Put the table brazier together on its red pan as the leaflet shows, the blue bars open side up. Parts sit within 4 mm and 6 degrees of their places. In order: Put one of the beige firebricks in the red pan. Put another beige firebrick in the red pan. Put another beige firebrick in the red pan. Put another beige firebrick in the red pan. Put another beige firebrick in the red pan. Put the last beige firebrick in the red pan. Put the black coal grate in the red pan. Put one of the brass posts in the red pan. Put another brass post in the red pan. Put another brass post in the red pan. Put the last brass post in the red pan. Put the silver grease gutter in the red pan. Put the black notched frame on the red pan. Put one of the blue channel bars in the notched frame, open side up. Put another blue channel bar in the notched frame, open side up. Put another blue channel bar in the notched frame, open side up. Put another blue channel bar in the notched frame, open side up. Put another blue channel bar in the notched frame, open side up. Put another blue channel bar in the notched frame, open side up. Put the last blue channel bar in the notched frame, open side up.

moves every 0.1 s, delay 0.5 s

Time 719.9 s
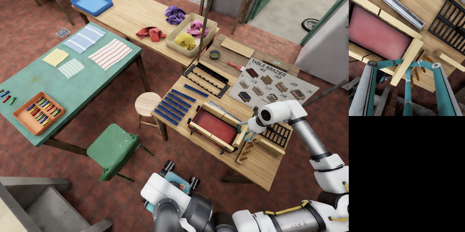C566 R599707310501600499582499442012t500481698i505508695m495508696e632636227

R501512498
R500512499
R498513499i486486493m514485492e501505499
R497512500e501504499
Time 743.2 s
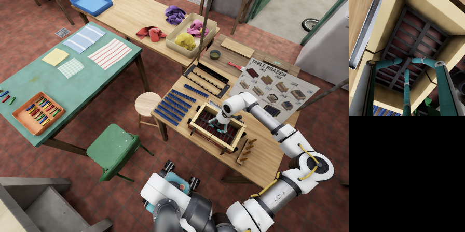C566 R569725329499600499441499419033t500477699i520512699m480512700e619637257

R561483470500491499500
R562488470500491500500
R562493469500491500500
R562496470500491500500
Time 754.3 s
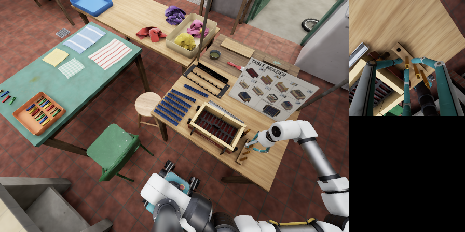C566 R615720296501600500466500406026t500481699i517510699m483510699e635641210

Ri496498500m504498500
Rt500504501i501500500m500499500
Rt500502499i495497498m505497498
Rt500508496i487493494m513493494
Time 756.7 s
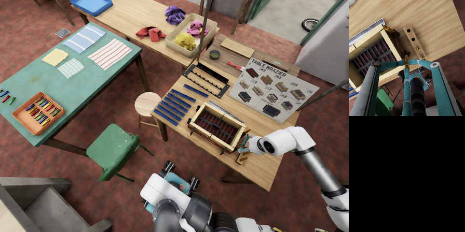C566 R595704290503599515491515402008t500490698i509505699m491505699e634636201

R499511506493500500500
R500511509491500501500t500513495i480489491
R500513510489500501500
R500516510490500501500e499500526
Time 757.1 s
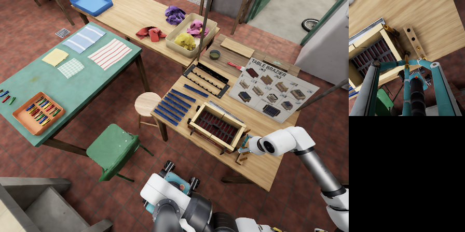C566 R595705290503599513491513401008t500490698i509505699m491505699e634637202

R499518508492500501500e499500520
R499513504e499503512
Re500504504
hold
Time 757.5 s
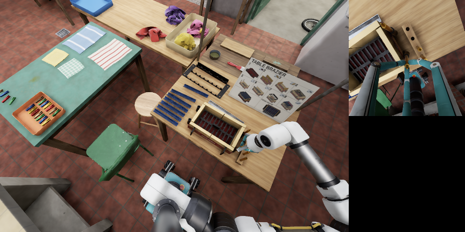C566 R595709292502600505491505400008t500490698i509505699m491505699e634636210

hold
hold
R498499500t500507498i489495496m510494496
Rt500500499i500500501m500500501
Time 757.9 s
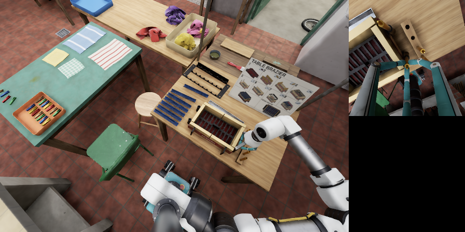C566 R595715294501600497491498400008t500490698i509505699m491505699e634637216

Rt500499500i501500500m499500500
Rt500499500i501500500m499501500
Rt500498500i501501499m499501499
Rt500497500i502501500m498501500
Rt500492501i507504500m493504500
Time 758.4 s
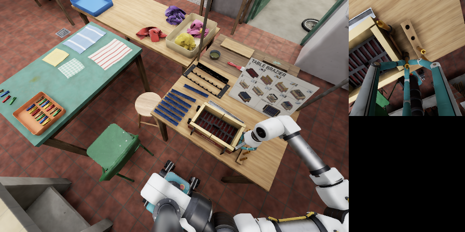C566 R596715294501600498491498400009t500489698i510506699m490506699e634637216

Rm493504500
hold
Rt500498500
R499492499
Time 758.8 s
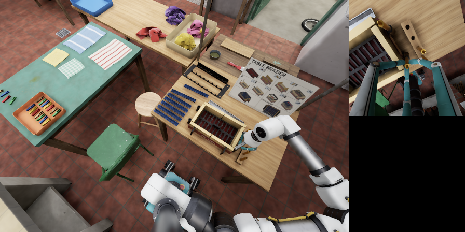C566 R595715294501600498491498400014t500486698i512507699m489507699e634637217

R500479497
R503466489501496500500
R509458476501489500500
R513464464501484501500
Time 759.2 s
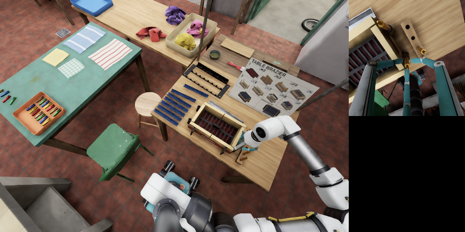C566 R595715294501600498491498400029t500479699i518510699m482511699e634637217

R516482457502481501500e501507444
R514502461501483501500
R510517472501488500500
R505521485500493500500
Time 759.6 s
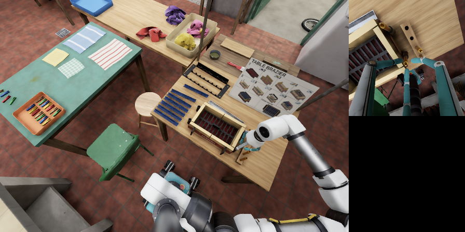C566 R597707291501600498495498400029t500479699i518510699m482511699e634635212

hold
R499507498
hold
hold
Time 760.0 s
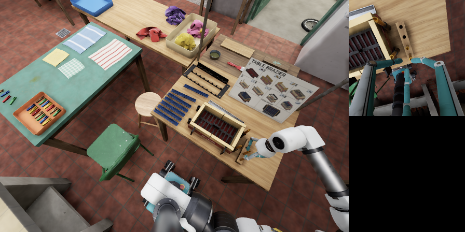C566 R602705280500600501514501401029t500479699i518510699m482511699e634638198

hold
R498504501
R498509501
R498518501
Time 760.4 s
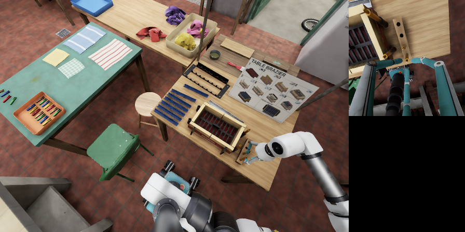C566 R602709278500600500517500401029t500479699i518510699m482511699e634640196

R499524500
R499526500
R499524500
R498516500
hold
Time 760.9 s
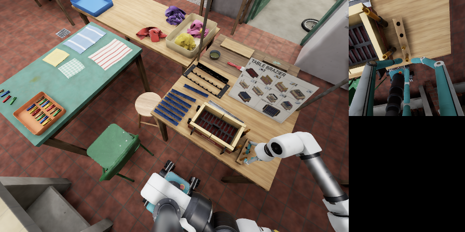C566 R602711278500600500517500401029t500479699i518510699m482511699e634641196

hold
R499500499
hold
hold
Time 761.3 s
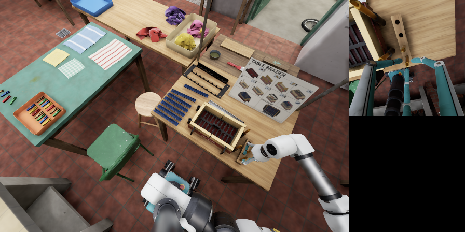C566 R602719278500600500517500401029t500479699i518510699m482511699e635644196

hold
Rt500501500i498499500m502499500
Rt500504500i496498500m503498500
Ri496498500m503498500
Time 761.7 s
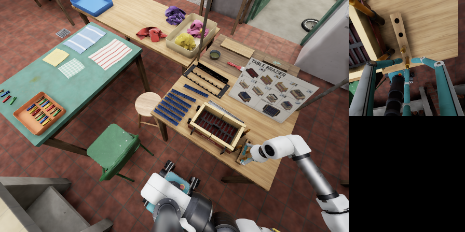C566 R602720278500600500517500401029t500479699i518510699m482511699e635644196

Rt500504500i496498500m503498500
Rt500504500i496498500m503498500
Ri496498500m503498500
Rt500504500i496498500m503498500
Rt500504500i496498500m503498500
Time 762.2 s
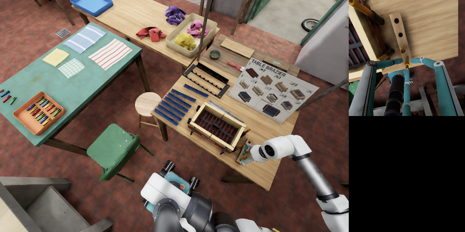C566 R602721278500600500517500401024t500481699i516509699m484510699e635644196

Ri497498500m504498500
Rt500499500i499499500m501500500
Rt500505498i492495496m508496497
Rt500512496i484491493m515491494
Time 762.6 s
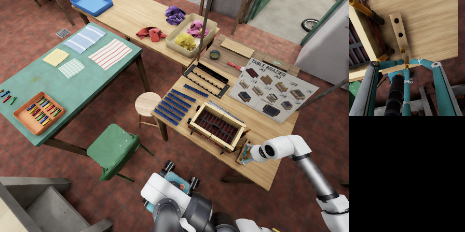C566 R602721278500600500517500401014t500486699i511507699m488507699e635644196

R498497500t500516494i479489490m520488491
R498488500i480489491
R498477500
R499466500
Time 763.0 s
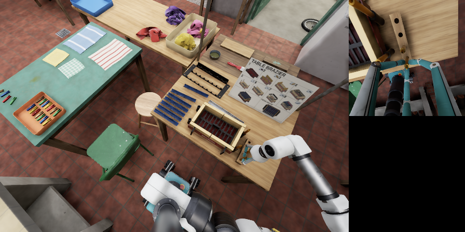C566 R602720278500600500517500401010t500488699i509505699m489506699e635644196

R499461500e498487495
R498468500e499491496
Re499494497
hold
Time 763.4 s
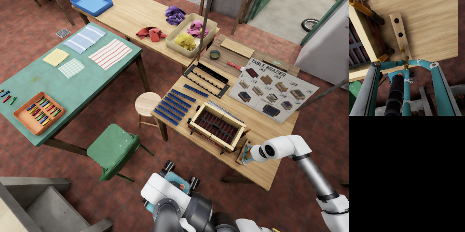C566 R602719278500600500517500401008t500490698i508505699m490506699e635644196

hold
hold
hold
B497500505
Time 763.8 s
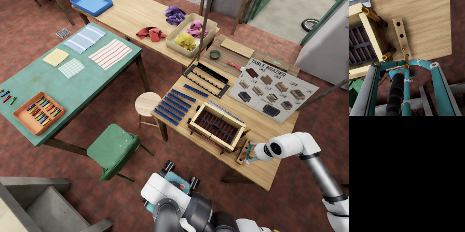C566 R602708278500600501517501401008t500490698i508505699m490506699e634640196

B489501517
R498498499 B482502528
B481502529
B488501518
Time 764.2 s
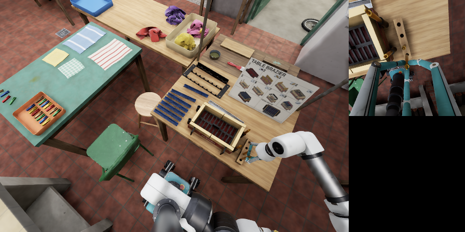C566 R602707278500600500517500401008t500490698i508505699m490506699e634639195

hold
hold
hold
hold
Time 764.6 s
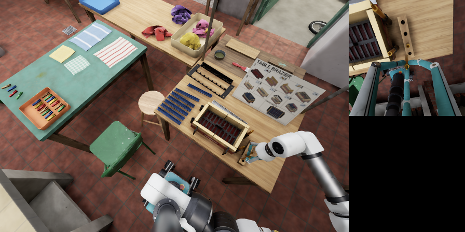C566 R602707278500600500517500401008t500490698i508505699m490506699e633639197

hold
hold
R498488500
R497476500
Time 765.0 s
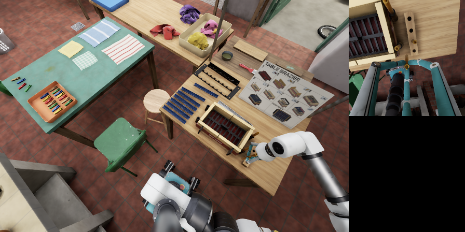C566 R602707278500600500517500401008t500490698i508505699m490506699e634640195

R492460506500498499500
R485451513500496499500
R474451525499493498500
R463457535499490498500t500513495m520488490e493468549
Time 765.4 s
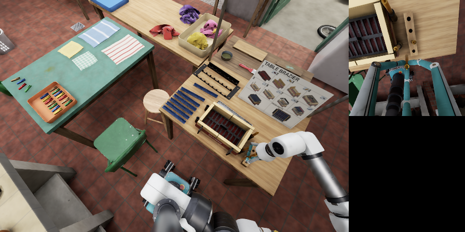C566 R602707278500600500517500401008t500490698i508505699m490506699e634639195

R455467542499487497500
R450474546499485497500
R448481548499485497500
R448485550500485497500e477477566
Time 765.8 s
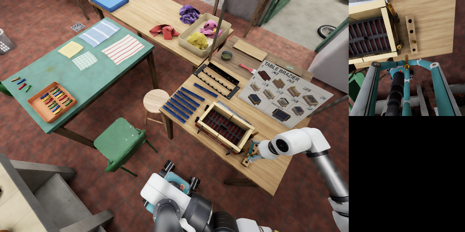C566 R600695281501600501519500402008t500490698i508505699m490506699e633634202

R447489550500485497500e473479564
R447492549501485497500
R447495549501484496500
R447497550501484496500
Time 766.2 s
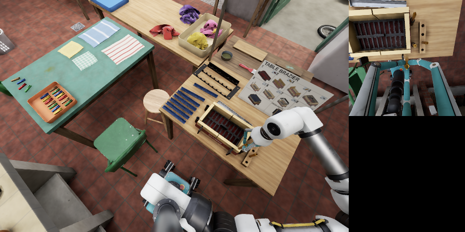C566 R586685294504600499533498406008t500490698i508505699m490505699e629623223

R446500550501484497500
R446503550501485497500
R447507549501485497500e456498552
R448511548502485497500
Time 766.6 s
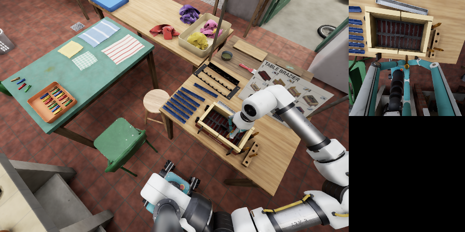C566 R571682310507600500548496412008t500490698i508505699m490505699e619616244

R450519546502485497500
R455527541502486497500
R467537530
R480542517501494499500
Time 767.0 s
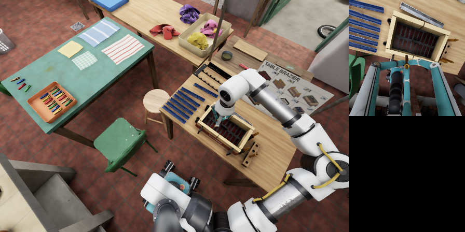C566 R554682326511599501563494422008t500490698i508505699m490505699e606615263

R491542507
R497536501
R498524500
hold
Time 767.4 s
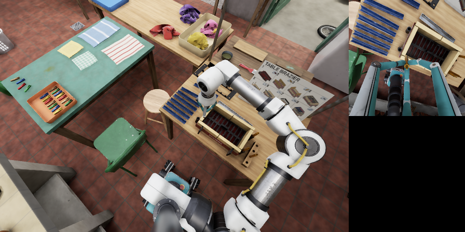C566 R539690342514599505575492434008t500490698i508505699m490505699e593618277

hold
hold
hold
hold
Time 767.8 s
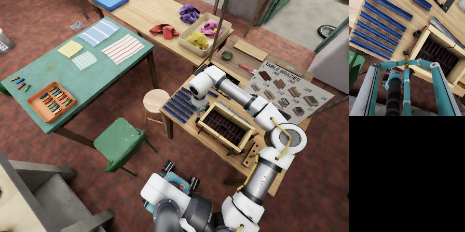C566 R537702343515599505576492436008t500490698i508505699m490505699e592624280

hold
R499503500501500498500
R500508500
R502511500500500500500
R504511501498500503500
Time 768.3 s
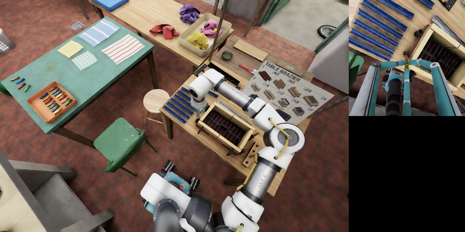C566 R537704344514599506576493436008t500490698i508505699m490505699e592624280

R507511503497500507500
R509513504496500510500
R508516504496500509500
R507518503497500507500
R503514502498500504500
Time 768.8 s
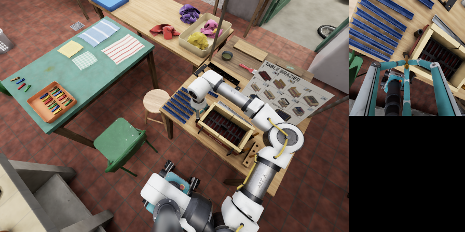C566 R538707344515599506576492436008t500490698i508505699m490505699e593626281

hold
hold
hold
hold
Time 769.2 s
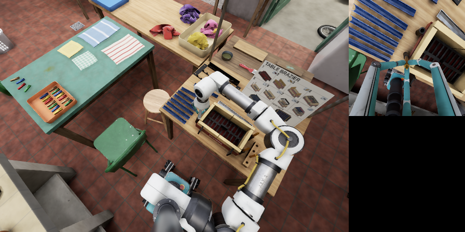C566 R540712345506600502577497436008t500490698i508505699m490505699e597633280

hold
Rt500510497i485492494m515491494
Rt500503499i495497498m505497498
Rt500499500i501500500m499500500
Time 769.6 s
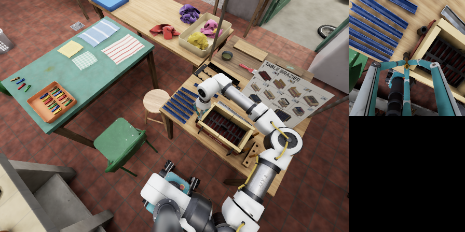C566 R540715345503600500577498436008t500490698i508505699m490505699e598634280

Rt500499500i501501500m499501500
Rt500498500i501501500m499501500
Rt500498500i502501500m499501500
Rt500494500i506503500m495503500
Rt500493500i508504500m494503500
Rt500494501m495503500
Ri503502500
R499497499
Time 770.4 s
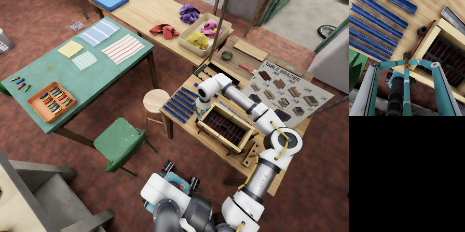C566 R540715345503600500577498436013t500486699i511506699m488507699e598634280

R499485499
R501471498e501484494
R511459490500501500500
R524454479500503500500
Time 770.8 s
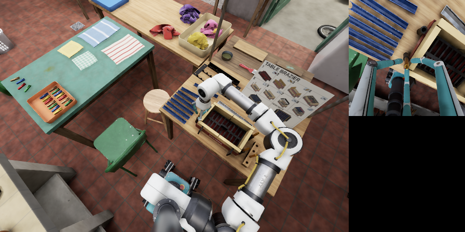C566 R540715345503600500577498436029t500479699i518510699m482510699e598634280

R538460468500504501500
R548468460500505501500
R553477456500505501500
R555483454499505500500
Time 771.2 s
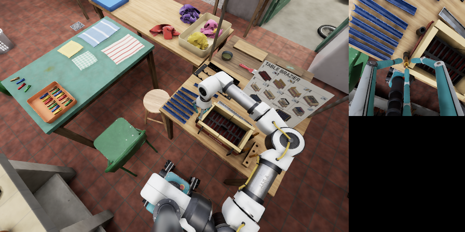C566 R542708344503600500577498436029t500479700i518511699m482511699e599630278

R556488453499506500500e539500443
R556491453499506500500e537503440
R556494453499506500500e534505438
R556496453499505500500e531509437
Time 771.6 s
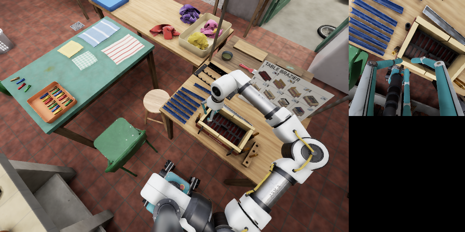C566 R556697333502600501574499432029t500479700i518511699m482511699e611626264

R556498453500505500500e527512436
R556501453500505500500e524513433
R557503453499506500500
R557506453499506500500
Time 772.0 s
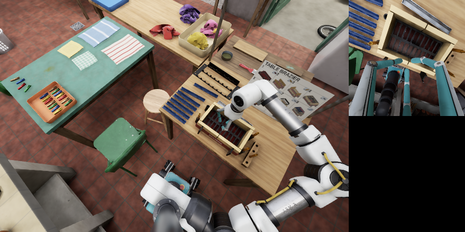C566 R574693318501600501569500428029t500479700i518511699m482511699e623626245

R556509454499506500500
R554514455500505500500
R548519459500505500500
R541523465
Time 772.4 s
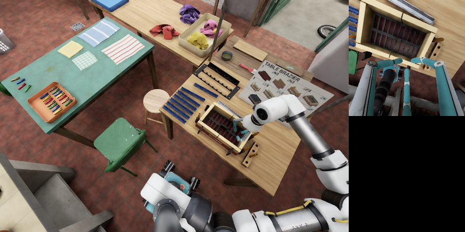C566 R592694304501600501565500424029t500479700i518511699m482511699e631630224

R528527476499503500500
R516528486
R506521493
R501511497500500499500e499503493
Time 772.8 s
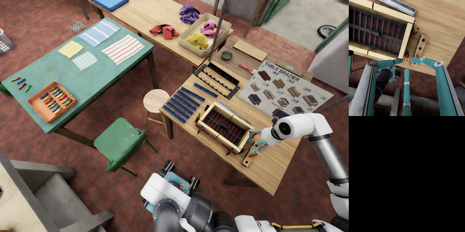C566 R610698290500600501560501420029t500479700i518511699m482511699e634637205

hold
hold
hold
hold
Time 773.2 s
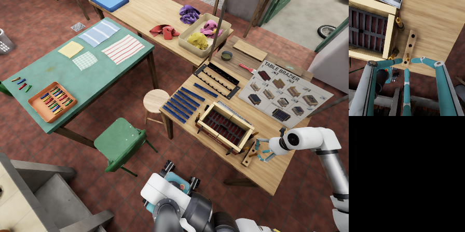C566 R618707284500600500558500418029t500479700i518511699m482511699e634642197

R499506500
R498514500
R498522500
R498526500
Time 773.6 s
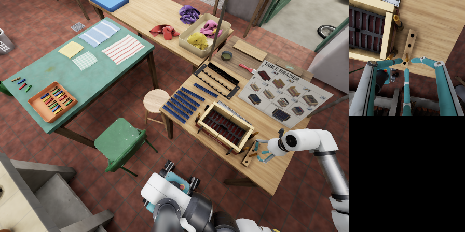C566 R618709284500600500558500418029t500479700i518511699m482511699e634642196

R499524500
R499521499
R499513500
hold
hold
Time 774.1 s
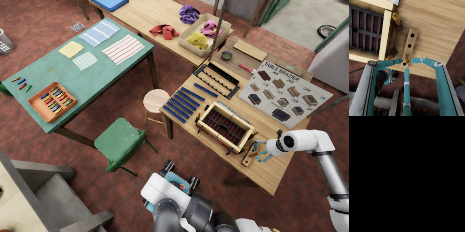C566 R618714284500600500558500418029t500479700i518511699m482511699e635644196

hold
hold
Rt500505500i496498500m504498500
hold
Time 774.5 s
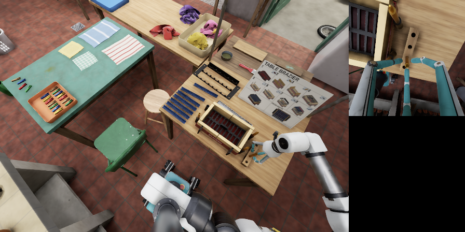C566 R618720284500600500558500418029t500479700i518511699m482511699e635646196

Rt500505500i496498500
Rt500505500i496498500m504498500
Rt500505500i496498500m503498500
Rt500505500i496498500m503498500
Rt500504500i496498500m503498500
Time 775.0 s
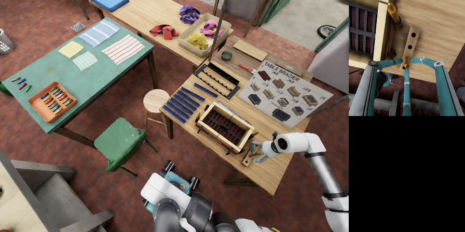C566 R618721284500600500558500418022t500483700i515509699m485509699e635646196

Ri496497500m504498500
Rt500503499i497497499m503498499
Rt500509496i489493495m511494495
Rt500516493i482490491m518489491
